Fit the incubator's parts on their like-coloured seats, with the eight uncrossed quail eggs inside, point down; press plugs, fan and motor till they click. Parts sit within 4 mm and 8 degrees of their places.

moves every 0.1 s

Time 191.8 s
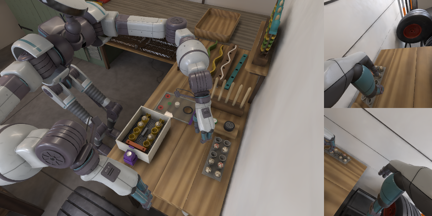C551 R471651293499600500590501455119t521486652i530630654m506630655e338629310 L544689360501600499470501595019t521469653i522415655m508446593e519640498

L557508492e494507475
L555513492501499499500
L550516492
L543518493
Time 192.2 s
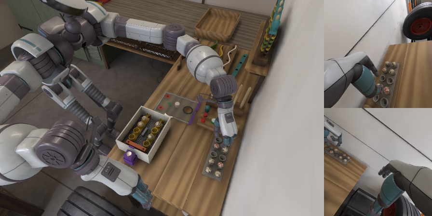C551 R471651293499600500590501455119t521486652i530630654m506630655e338629310 L566693356500600500470500595019t521469653i522415655m508446593e515643486

L529518495
L516516497
L506510498
L503506499
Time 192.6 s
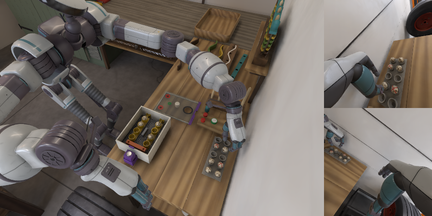C551 R471651293499600500590501455119t521486652i530630654m506630655e338629310 L575700355501600500469500595019t521469653i522415655m508446593e512647479

hold
hold
L499500500
hold
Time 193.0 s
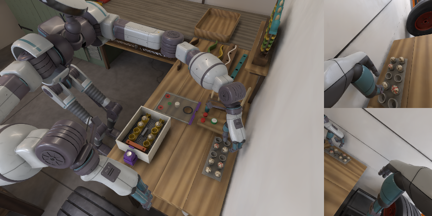C551 R471651293499600500590501455119t521486652i530630654m506630655e338629310 L575700355501600500469500595019t521469653i522415655m508446593e512647479

hold
hold
L501508501499500502500
L501517502498500503500
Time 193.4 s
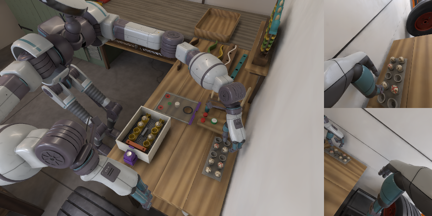C551 R471651293499600500590501455119t521486652i530630654m506630655e338629310 L575702355500600499469501595019t521469653i522415655m508446593e512648479

L501524502498500503500
L501522501e499510501
L500518500e499506500
L500512500
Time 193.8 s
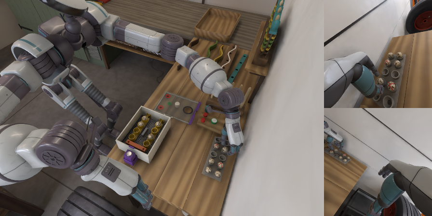C551 R471651293499600500590501455119t521486652i530630654m506630655e338629310 L575711355498600498469501595019t521469653i522415655m508446593e512653479

L500506500
hold
hold
Lt501496500i501505500
Lt500493500i501509500
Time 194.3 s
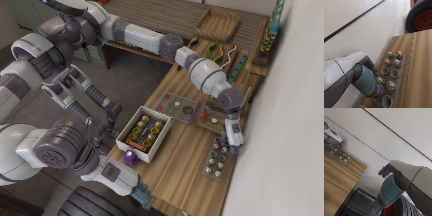C551 R471651293499600500590501455119t521486652i530630654m506630655e338629310 L575712355498600498469501595016t521468653i523417655m508446593e512654479

Lt500490500
Lt500491500i501507500
Lt500496500i500503500
Lt501500499i501505498
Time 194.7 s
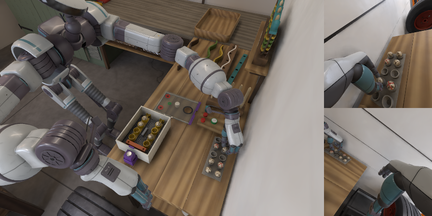C551 R471651293499600500590501455119t521486652i530630654m506630655e338629310 L575711355498600498469501595007t521461654i523422656m508446593e512654479

Lt501497498i501508497m500500497
Lm500501496
L500494500t501493499i501506499
L499484500m500500496
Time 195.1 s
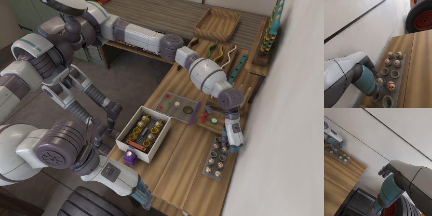C551 R471651293499600500590501455119t521486652i530630654m506630655e338629310 L575710355498600498469501595007t521463653i524424655m508447589e512653479

L500477500m500500496
L500478500m500500496
L500485500m500500496
L500491500
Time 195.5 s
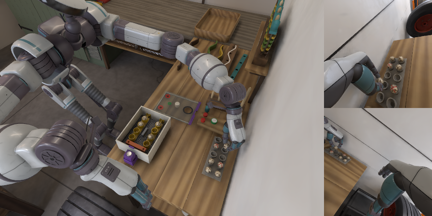C551 R471651293499600500590501455119t521486652i530630654m506630655e338629310 L575702355498600498469502595007t521462653i524424655m508446584e512650479

L500496500m500499497
hold
hold
hold
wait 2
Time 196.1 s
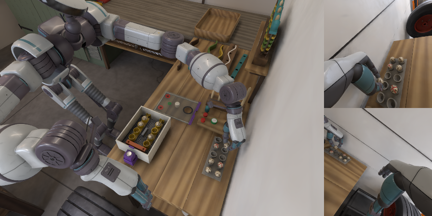C551 R471651293499600500590501455119t521486652i530630654m506630655e338629310 L575702355498600498469501595007t521462653i524424655m508445582e512649479

L490494499
L479488499
L466482501e510487523
L457481504e510485530
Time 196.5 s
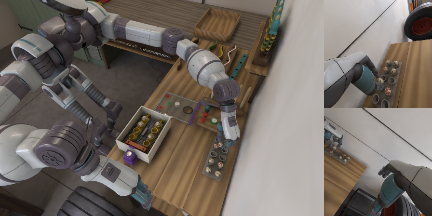C551 R471651293499600500590501455119t521486652i530630654m506630655e338629310 L565697355499600498469501595007t521462653i524424655m508445582e515647485

L450481507e510485531
L448483510501500500500
L447487512
L447487513e506489524
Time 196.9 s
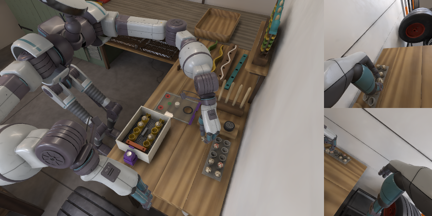C551 R471651293499600500590501455119t521486652i530630654m506630655e338629310 L544690360500600498469501595007t521462653i524424655m508445582e518641497

L447489515501501501500e504488524
L448490516e503489520
L448489516e503489518
L447493517502500501500
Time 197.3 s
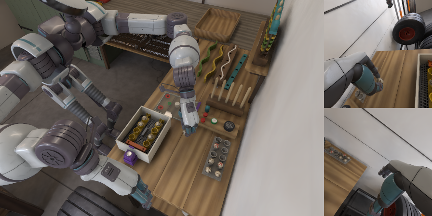C551 R471651293499600500590501455119t521486652i530630654m506630655e338629310 L523686366500600499469501595007t521462653i524424655m508445582e520636506

L448493517
L448493516e500490509
L448499518501501500500
L449503517502501500500
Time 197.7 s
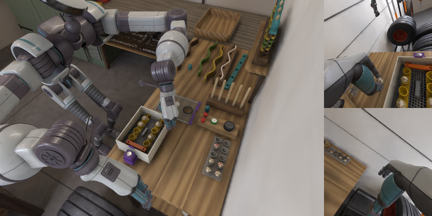C551 R471651293499600500590501455119t521486652i530630654m506630655e338629310 L502685374501600500470500595007t521462653i524424655m508445581e520633511

L455513515
L466518511e500505499
L479520506501500500500
L490516503
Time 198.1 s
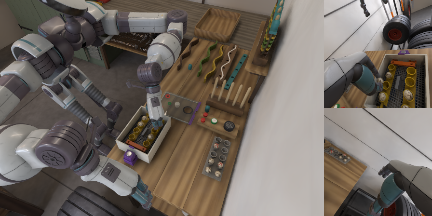C551 R471651293499600500590501455119t521486652i530630654m506630655e338629310 L489692378501600502470499595007t521462653i524424655m508445581e521635512

L497510501
L499506501
L500502500
hold
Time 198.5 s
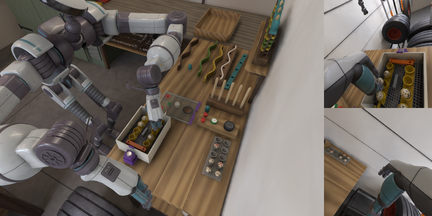C551 R471651293499600500590501455119t521486652i530630654m506630655e338629310 L489694378501600502470499595007t521462653i524424655m508445581e521637512

hold
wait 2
L500503499502500501500
L500506499503500501500
L500508499
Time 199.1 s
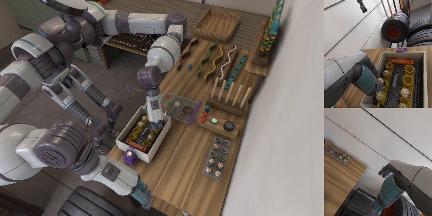C551 R471651293499600500590501455119t521486652i530630654m506630655e338629310 L489695378500600504470496595007t521462653i524424655m508445581e521637510

L501509499501500500500
L501509500
L500509501
L500510501
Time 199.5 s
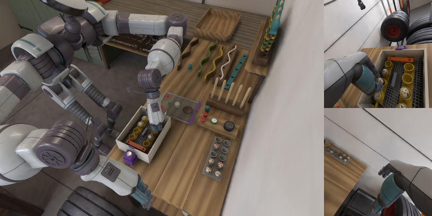C551 R471651293499600500590501455119t521486652i530630654m506630655e338629310 L489699378500600505470495595007t521462653i524424655m508445581e520639510

L500510500t501495499i500504499m500499499
Lt500498500i500501500m500500499
L500502500t500501500i500499500m500501500
L500500500m500501501
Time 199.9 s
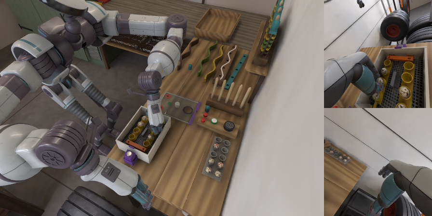C551 R471651293499600500590501455119t521486652i530630654m506630655e338629310 L489701378500600505470495595009t521463654i524423655m509446581e520641510

Lt500501500i500499500
Lt500501500
Lt500503500i499497500
Lt500504500i499494500m500500503
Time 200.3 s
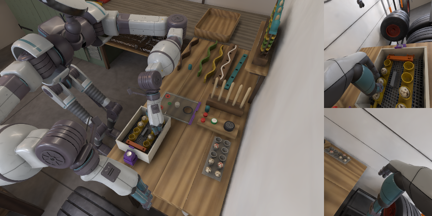C551 R471651293499600500590501455119t521486652i530630654m506630655e338629310 L489701378500600505470495595011t521465654i523421655m509446582e520641510

Lt500503500
Lm500502505
Li500499500m500502505
Lm500501505
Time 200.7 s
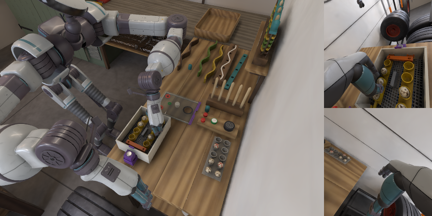C551 R471651293499600500590501455119t521486652i530630654m506630655e338629310 L489701378500600505470495595015t521467654i523416655m509448588e520641510

hold
Lm500499502
Lt501499500m500499502
Lm500499502
Lt500499500m500499502
Lm500499502
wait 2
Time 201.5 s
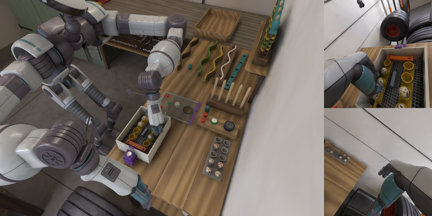C551 R471651293499600500590501455119t521486652i530630654m506630655e338629310 L489701378500600505470495595015t521466654i523416655m509446593e520641510

L501489500e500490500
L503478498e500484499
L514473491t500503499i499498499e500484498
L526477484e499490492
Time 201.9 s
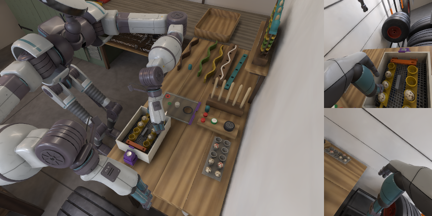C551 R471651293499600500590501455119t521486652i530630654m506630655e338629310 L492693376500600505470495595016t521468653i523416655m509446593e520636509

L539482477499500500500t500502500e498492488
L546489473i500499500e498497486
L549496472e498502484
L549499472499500499500e497505480
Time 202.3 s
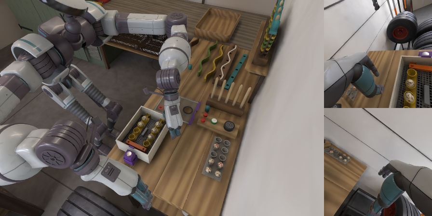C551 R471651293499600500590501455119t521486652i530630654m506630655e338629310 L511689365500600504470496595018t521469653i523415655m509446593e520635503

L549500471e496505479
L549500471498499499500e495505476
L550504472e494507473
L550504472498500499500e492508471
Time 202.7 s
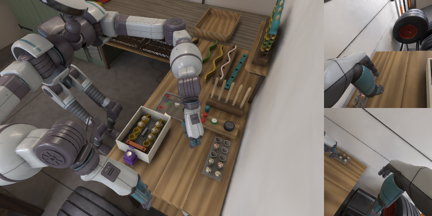C551 R471651293499600500590501455119t521486652i530630654m506630655e338629310 L531689353500600503470497595018t521469653i523415655m509446593e517637493

L550508472e490509467
L549511473e488511464
L544517476498499498500e488514466
L537518480e488513471
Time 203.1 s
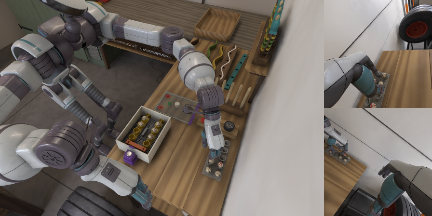C551 R471651293499600500590501455119t521486652i530630654m506630655e338629310 L550694342500600502469498595018t521469653i523415655m509446593e512641478

L525519488
L514517494
L506511498
L501507500499500499500
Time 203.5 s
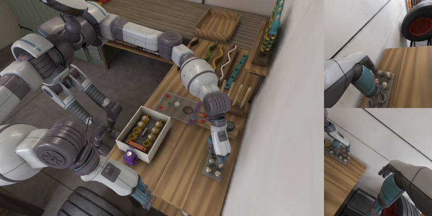C551 R471651293499600500590501455119t521486652i530630654m506630655e338629310 L555700340501600501469499595018t521469653i523415655m509446593e510645472

L500503500
hold
hold
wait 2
L501508500500500502500
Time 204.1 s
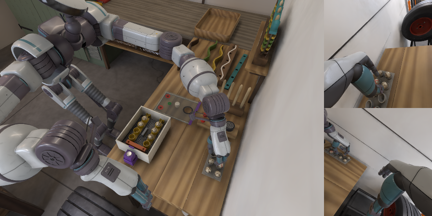C551 R471651293499600500590501455119t521486652i530630654m506630655e338629310 L555700340501600500469500595018t521469653i523415655m509446593e510646472

L502517501499500503500
L502523501499500503500
L501522500
L500518500500500501500
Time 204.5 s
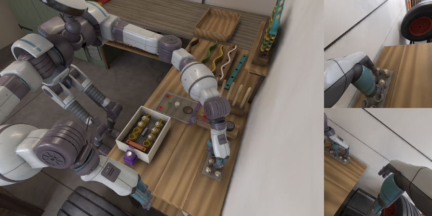C551 R472651293499600500590501455119t521486652i530630654m506630655e338629310 L556708340497600499469500595018t521469653i523415655m509446593e509651472

L500513500
hold
hold
hold
